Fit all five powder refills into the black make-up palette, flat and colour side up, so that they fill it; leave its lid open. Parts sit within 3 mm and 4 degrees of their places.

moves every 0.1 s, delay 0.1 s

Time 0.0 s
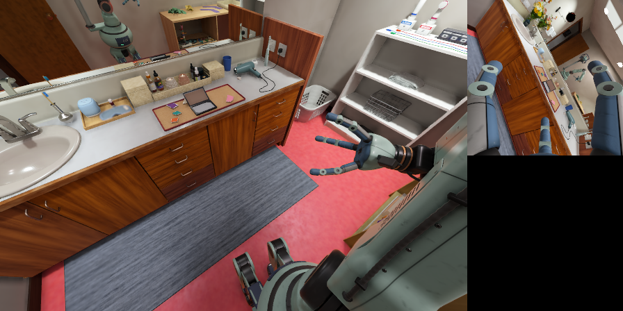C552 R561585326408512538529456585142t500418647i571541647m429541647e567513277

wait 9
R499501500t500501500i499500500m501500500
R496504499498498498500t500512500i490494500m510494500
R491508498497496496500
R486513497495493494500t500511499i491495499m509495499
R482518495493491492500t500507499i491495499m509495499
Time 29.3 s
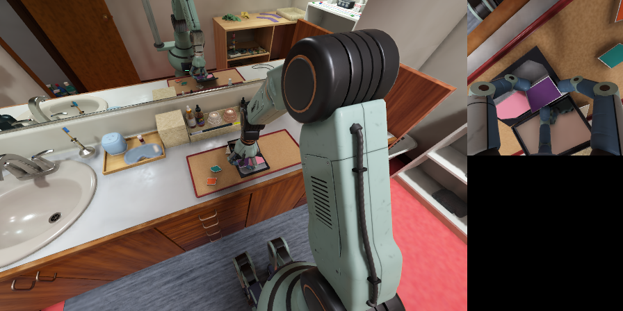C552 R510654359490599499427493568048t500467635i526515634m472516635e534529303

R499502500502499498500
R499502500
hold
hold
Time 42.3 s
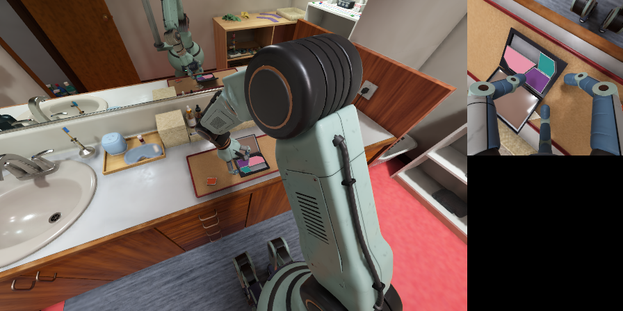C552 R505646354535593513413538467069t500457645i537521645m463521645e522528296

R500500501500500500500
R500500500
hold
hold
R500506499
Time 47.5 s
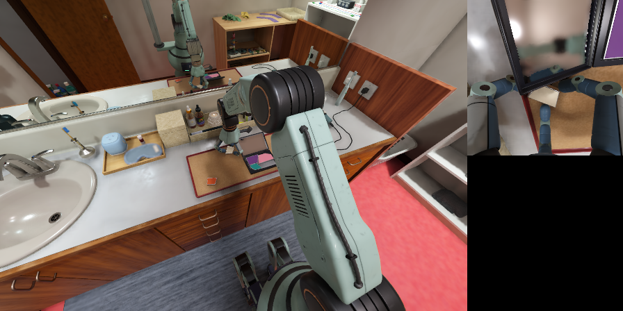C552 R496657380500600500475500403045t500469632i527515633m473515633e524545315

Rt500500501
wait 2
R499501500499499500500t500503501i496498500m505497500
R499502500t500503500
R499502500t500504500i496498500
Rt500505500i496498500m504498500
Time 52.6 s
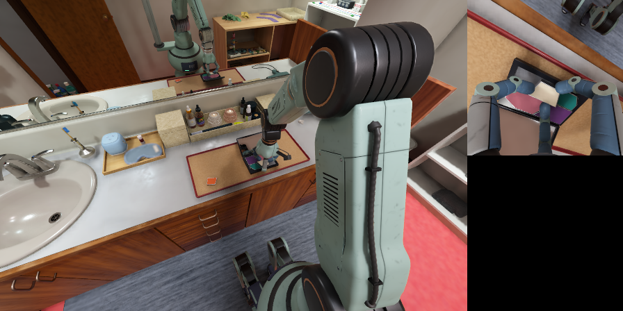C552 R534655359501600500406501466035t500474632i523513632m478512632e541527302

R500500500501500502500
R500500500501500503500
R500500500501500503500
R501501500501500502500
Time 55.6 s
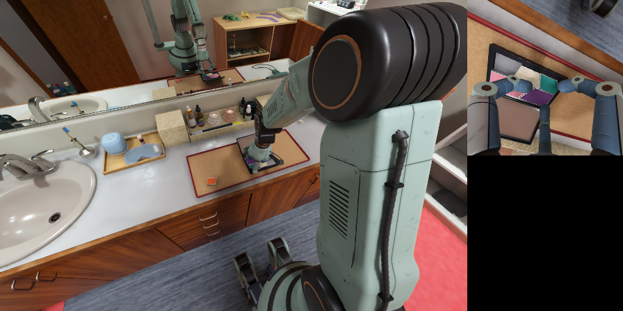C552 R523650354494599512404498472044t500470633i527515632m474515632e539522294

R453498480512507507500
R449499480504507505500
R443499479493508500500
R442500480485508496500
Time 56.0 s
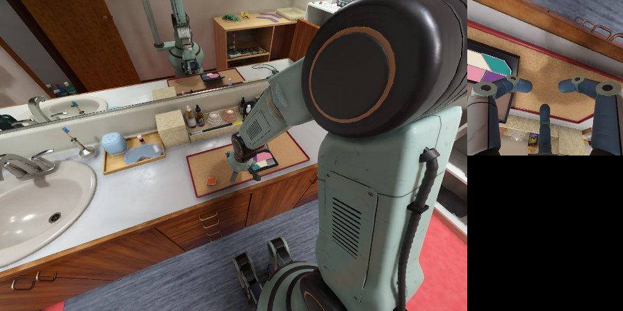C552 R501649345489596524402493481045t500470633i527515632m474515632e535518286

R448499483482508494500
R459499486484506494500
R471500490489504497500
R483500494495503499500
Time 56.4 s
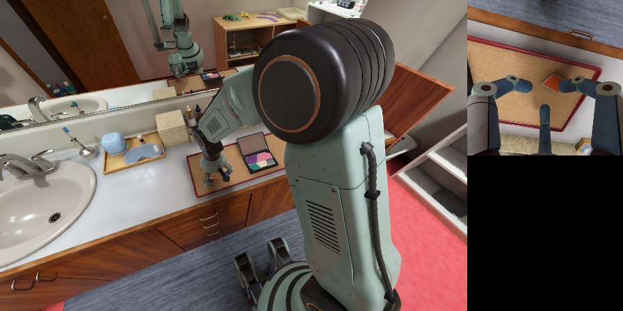C552 R480648337499600502400499493045t500470633i527515632m474515632e522524291

hold
R499500499499500500500
hold
hold
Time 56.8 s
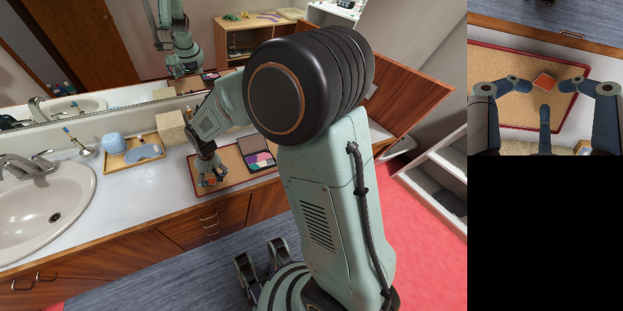C552 R478648336500600500400500494045t500470633i527515632m474515632e521525291

hold
R500509500
R501516500500499500500
R501517500
R500514500
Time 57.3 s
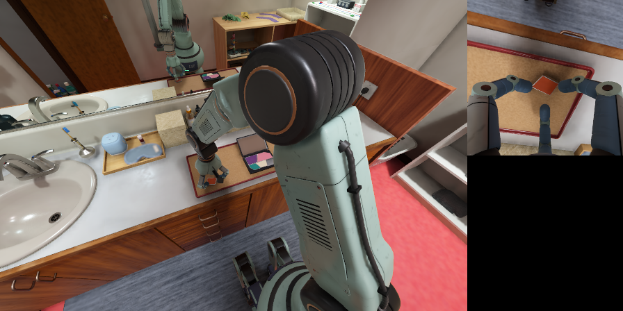C552 R478652336500600500400500494045t500470633i527515632m474515632e520527293

R500512499
R500510500
R500506500
hold
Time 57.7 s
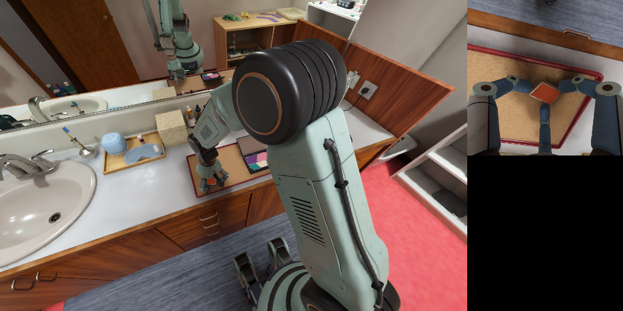C552 R478658336500600500400500493045t500470633i527515632m474515632e517530295

hold
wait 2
R500500500501500500500t500503500i496498500m504498500
hold
Rt500506500i496498500m504498500
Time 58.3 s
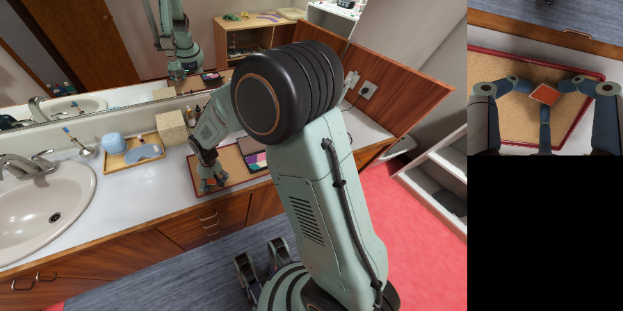C552 R478658336500600500400500494044t500470633i526515632m474515632e517529295

Rt500505500i496497500m504498500
Rt500504500i499499500
Rt500499499i498499499m502499499
Rt500499499i497499498m502499498
hold
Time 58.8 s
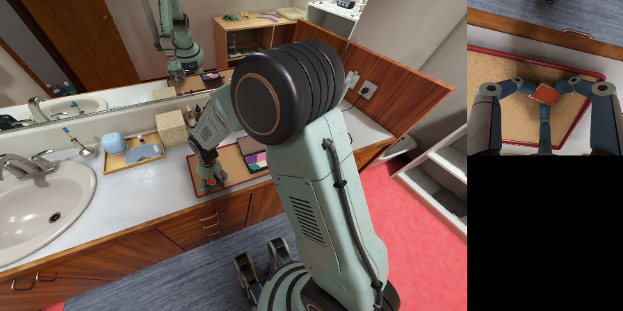C552 R478658336500600501400500494035t500475632i523513633m478513633e517529295

R500498500i498499499m502499499
R500496500
R500493500
R500492500
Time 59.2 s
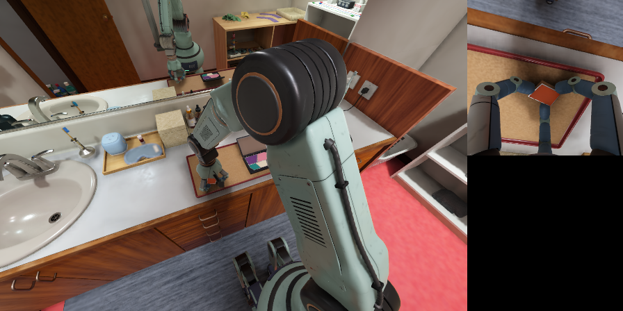C552 R478657336500600501400500494035t500474632i523513632m478512632e518529295

R500492500
R500494500
R500497500t500501500
R500499500
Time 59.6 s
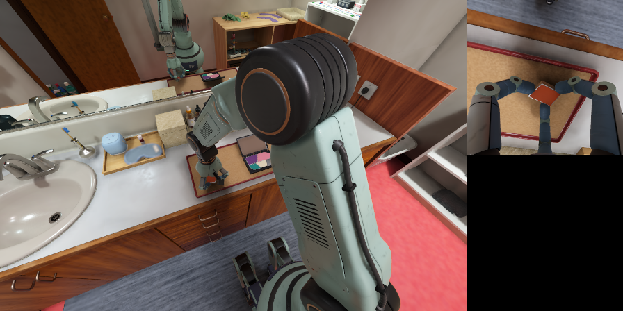C552 R478654336500600501400500493035t500474632i523513632m478512632e519527293

hold
hold
R505495502501506500500
R511491504502514501500
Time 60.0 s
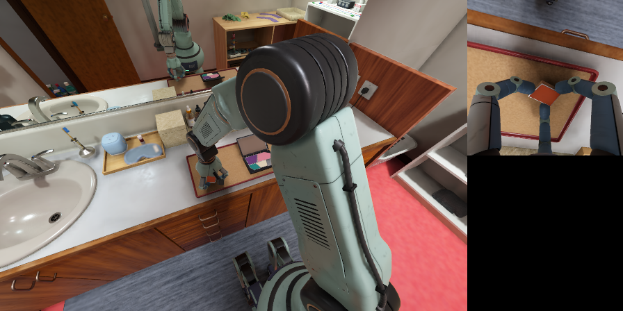C552 R478653336500600501400500495035t500474632i523513632m478512632e519527293

R518490506504522503500
R524491508506529504500
R528493509508534506500
R530495510509537508500
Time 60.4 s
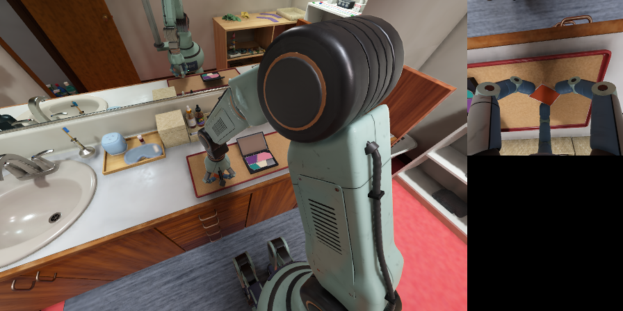C552 R487649340496600509405494531035t500474632i523513632m478512632e525523290

R532496511508538510500
R532497511507539511500
R533498511505540512500
R534498511503540513500
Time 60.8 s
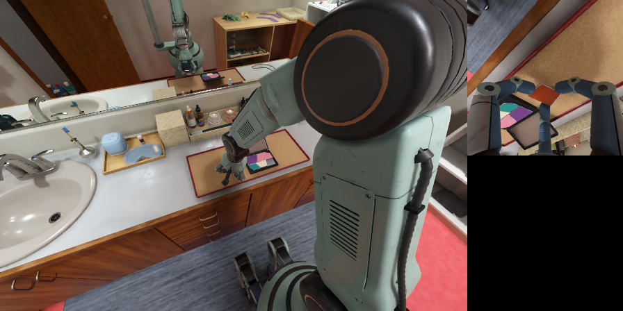C552 R501648345490597524441475577035t500474632i523513632m478512632e533518286

R535499513499540512500
R535500513495541511500
R534501514492541509500i498500499
R534501514490540507500
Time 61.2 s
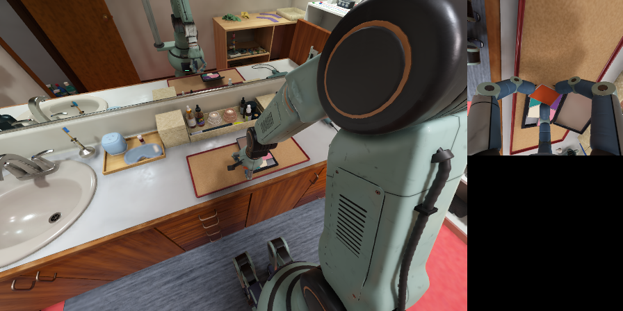C552 R516647351488596527502473596035t500474632i523513632m478512632e538517286

R533501513488539504500
R532502513486539502500
R531503513487538500500
R531505513487538499500
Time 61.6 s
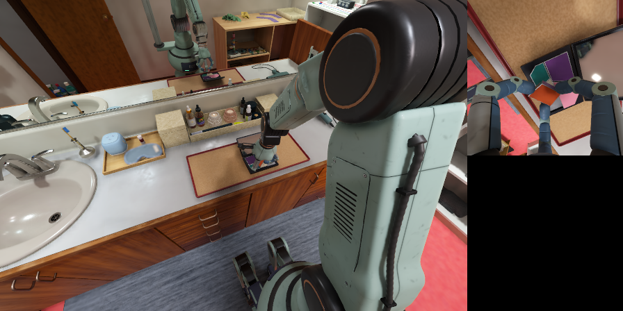C552 R532648357496599511564495577035t500474632i523513632m478512632e542521294

R527506511490534498500
R523507510493530498500
R517508507496521498500
R511508504498513499500
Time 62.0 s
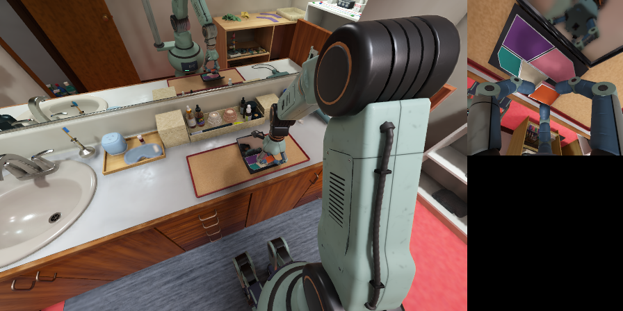C552 R541651361499600500589500545035t500474632i523513632m478512632e544525301

R505505501500506499500
hold
R499500500500500500500
hold
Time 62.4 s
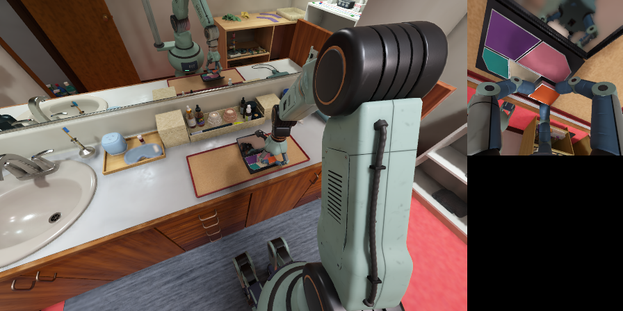C552 R543653362500600499593500537035t500474632i523513632m478512632e545527303

hold
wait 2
R500503500
R499506500500499500500m502499499
R498504501
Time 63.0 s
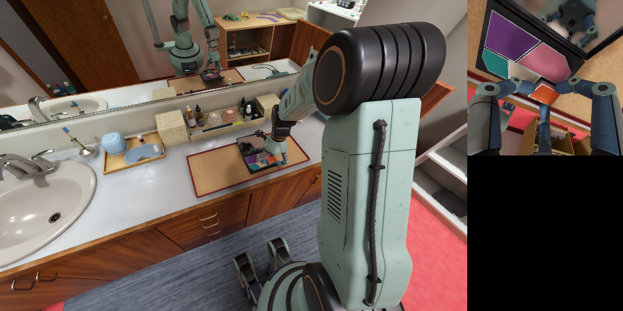C552 R543653362500600499593500537035t500474632i523513632m478512632e544527304

R497501502
hold
R499500501
R500500500501500501500
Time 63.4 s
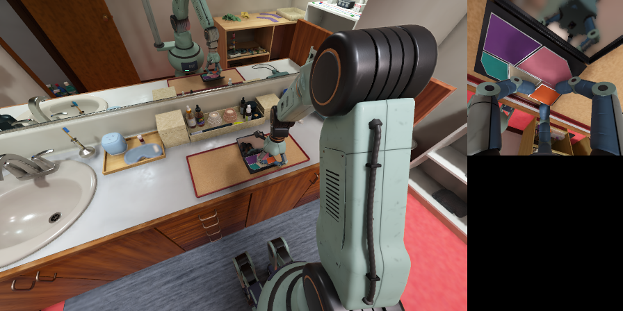C552 R542654362500600499592500538035t500474632i523513632m478512632e544528304

R500500500502500501500
hold
R500500500501500500500i499499500
hold
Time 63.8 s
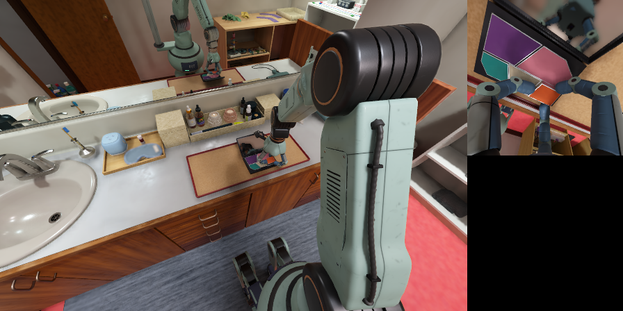C552 R542654363499600501592500538035t500474632i523513632m478512632e544528304

hold
hold
Ri499500500m501500500
Rt500499500i501501500m499501500
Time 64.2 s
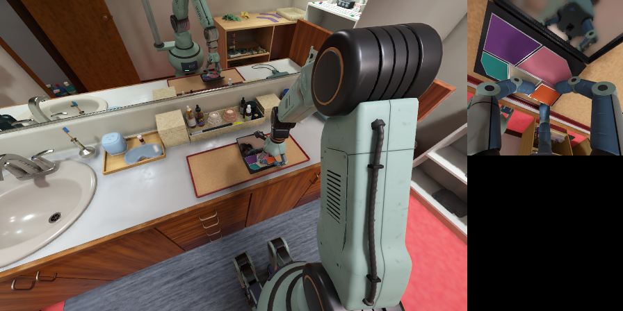C552 R542654362499600501592500538035t500474632i523513632m478512632e544527304

Rt500498500m498501500
R500499500i501501500
R500495500499500500500
R500491500
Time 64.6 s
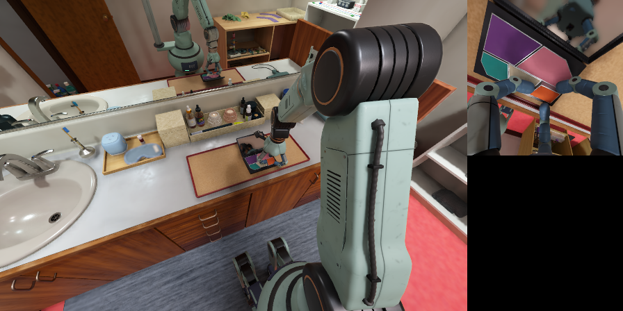C552 R542654362499600501592500538038t500473632i524513632m476513632e544527303

R500491500m500501500
R500494500499500499500
hold
R500500500500500500500
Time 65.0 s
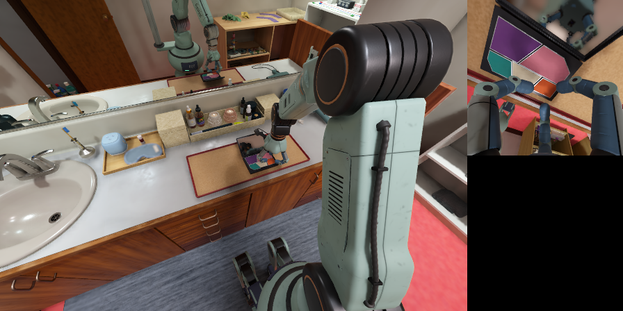C552 R542651362500600500592500538039t500472632i524514633m476514632e544526302

hold
hold
hold
R499491498502500500500t500494504i510506509m490506509
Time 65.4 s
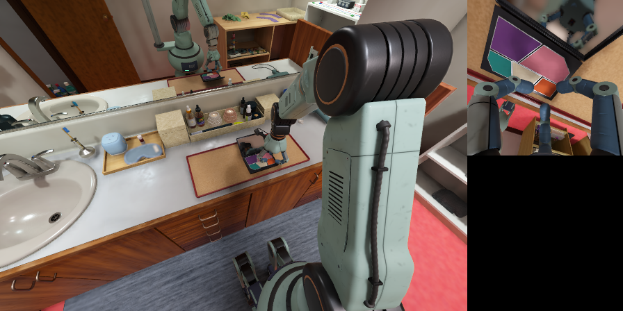C552 R542651362500600500592500538039t500472632i524514633m476514632e544526302

R498483494505500501500t500485512i519511514m481511514
R496480485511500502500t500474513i519511511m481511511
R494480478516500502500i516509506m484509506
R493477477517500502500i508505502
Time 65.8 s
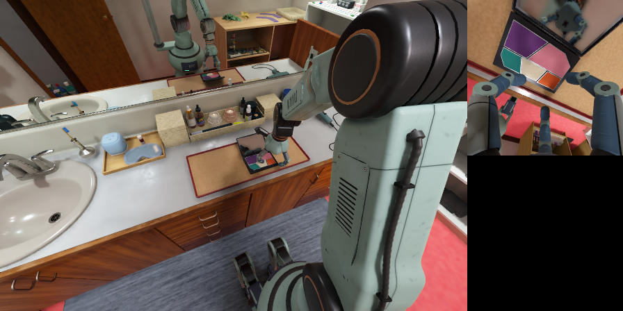C552 R541644358498599512593497538079t500453645i542524645m458524645e545520294

R494475480515500502500
R496477488509500501500t500499500
R499483496503500501500t500499500
R500491500
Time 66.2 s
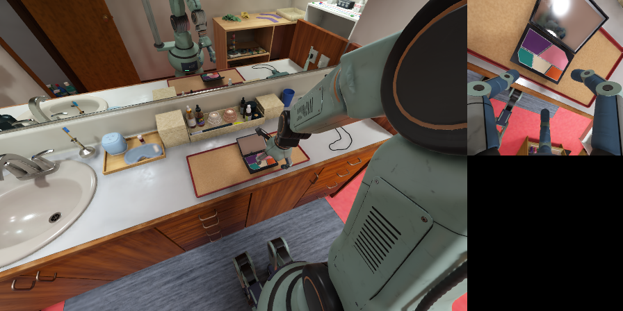C552 R539634352496595530593492537094t500445646i548527647m452528646e545511275

R500497500500500500500
hold
hold
hold
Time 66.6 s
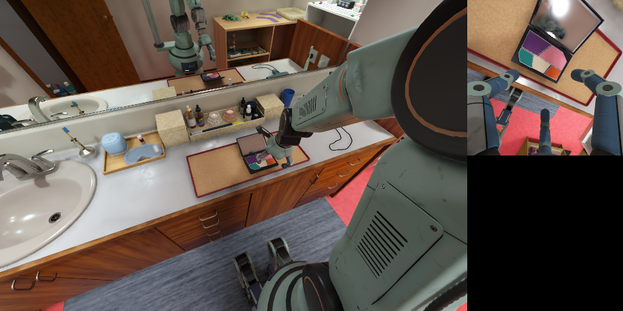C552 R539632352495595531593493537094t500445646i548527647m452528647e546510272

hold
hold
hold
hold
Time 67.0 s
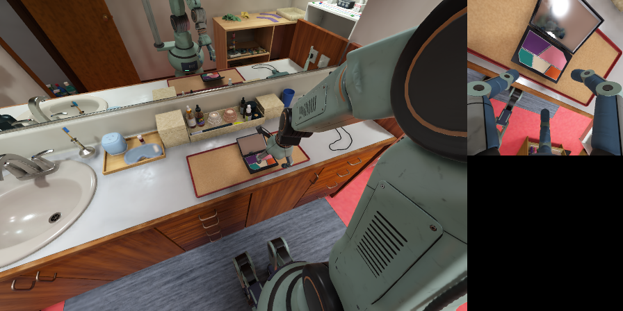C552 R539632352495595531593493537094t500445646i548527647m452528647e546510272

hold
hold
hold
hold
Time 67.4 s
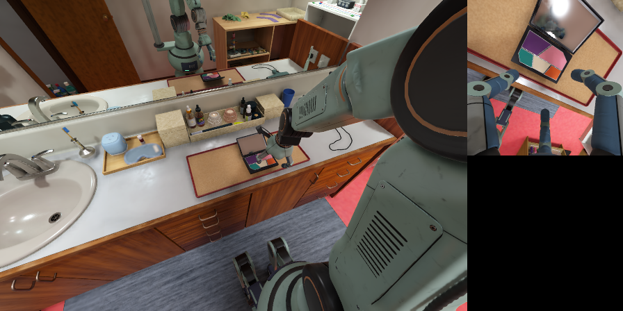C552 R539632352495595531593493537094t500445646i548527647m452528647e546510272

done
